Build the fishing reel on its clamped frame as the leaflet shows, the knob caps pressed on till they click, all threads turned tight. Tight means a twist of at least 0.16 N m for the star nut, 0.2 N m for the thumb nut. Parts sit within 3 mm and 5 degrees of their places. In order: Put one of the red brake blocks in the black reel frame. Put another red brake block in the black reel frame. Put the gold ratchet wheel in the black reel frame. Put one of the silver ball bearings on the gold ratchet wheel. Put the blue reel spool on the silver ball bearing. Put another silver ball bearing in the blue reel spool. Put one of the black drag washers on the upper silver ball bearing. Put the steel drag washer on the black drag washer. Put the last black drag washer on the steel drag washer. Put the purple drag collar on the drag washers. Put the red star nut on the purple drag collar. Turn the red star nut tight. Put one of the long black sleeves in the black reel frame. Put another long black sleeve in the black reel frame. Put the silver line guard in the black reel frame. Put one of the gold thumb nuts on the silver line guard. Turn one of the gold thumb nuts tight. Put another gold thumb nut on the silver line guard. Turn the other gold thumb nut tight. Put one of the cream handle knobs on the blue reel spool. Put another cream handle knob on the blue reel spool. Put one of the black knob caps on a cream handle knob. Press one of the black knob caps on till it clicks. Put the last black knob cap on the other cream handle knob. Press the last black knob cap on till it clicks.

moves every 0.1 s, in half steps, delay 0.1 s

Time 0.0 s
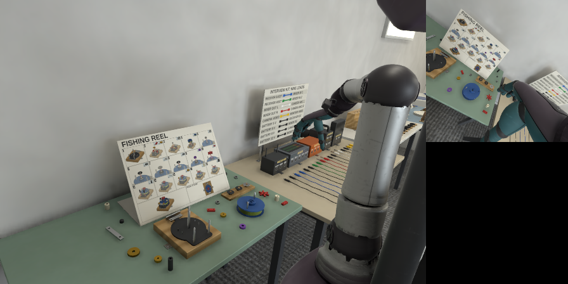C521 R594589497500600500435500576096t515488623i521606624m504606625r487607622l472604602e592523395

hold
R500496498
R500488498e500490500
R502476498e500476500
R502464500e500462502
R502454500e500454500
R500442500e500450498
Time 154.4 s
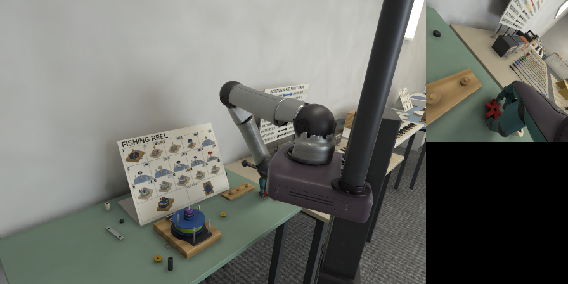C521 R574681558500600500546500589021t515522624i515572625m506544575r490540566l478539560e522553517

Rt500504500i500496500
Rt500505500i500496500
Rt500505500i500495500
Rt500502500i500499500
Rt500506498i500495498m500500499r500500499l500500499
Rt501510497i501490497m500500497r500500497l501500497
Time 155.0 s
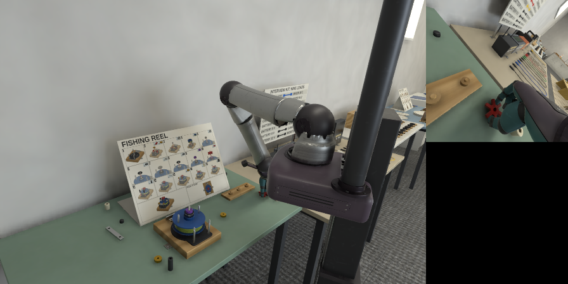C521 R574681558500600500546500589015t515526625i515568625m506544574r490540566l478539560e522553517

Rt501512497i502488497
Rm500500497r500500497l501501497
Ri501490498m500500497r500500497l501500497
R500496498m500500497r500500497l500500498
R496480492500494500500t501511497m500500497r500500497l500500498
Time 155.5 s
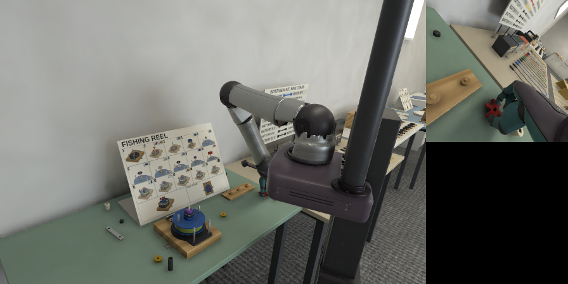C521 R574681558500600500546500589013t515528624i516566625m507544570r490540562l479540556e522553517

R486462484500486500500
R468450466500474500500i502489497m500500497r500501497l500501498
R449448447500466500500
R433452433500458500500m500500497l500501498
R427456425500456500500i501489497m500500497r499501498l500501498
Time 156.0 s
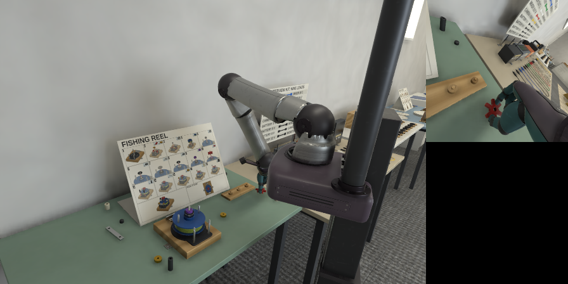C521 R567672551500600500531499595012t515528624i516566625m507544566r490541558l479541553e520546514

R423460421500454502500e455468441
R423462421500454502500m500501499r500501499l500501499
R421466421498452500500
R421468421498452500500r500502499
R421468419498452500500
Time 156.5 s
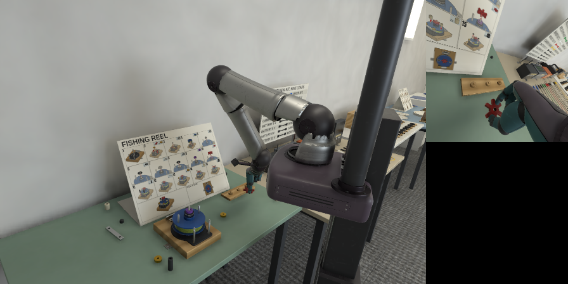C521 R549664534501600500496500600013t515528624i515566625m507545563r490542556l478542551e510538501

R423468421500454502500
R423466421500454502500e469468420
R421466421500454502500
R421468421500454500500
R421468421500454500500
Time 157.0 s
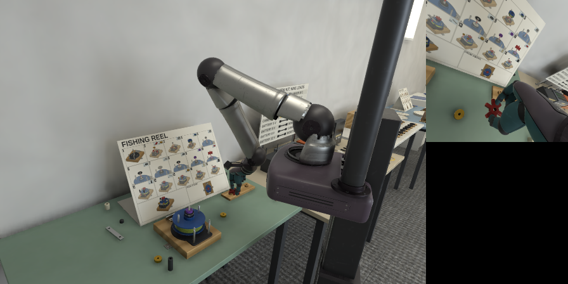C521 R531656517500600500461500592013t515528624i515566625m507545563r490543555l478542551e502531483

R423468421498452500500
R423466421498452502500
R423466423498454502500
R423468423500454502500e511450424
R421468421500454500500e517450426
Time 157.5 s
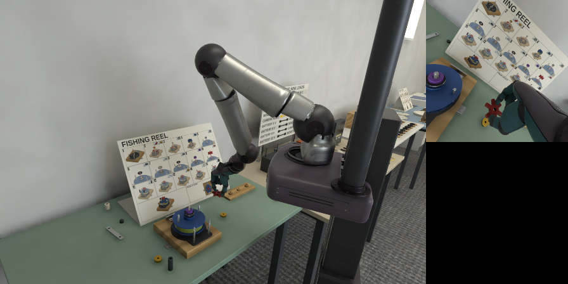C521 R511648498500600500428500570013t515528624i515566625m507545563r490543555l478542551e502518463

R421468421500454500500e523450432
R421470423500454500500e527450444
R425474425500454500500e527458452
R431480431498458502500e522468464
R439488439498464502500e514480472
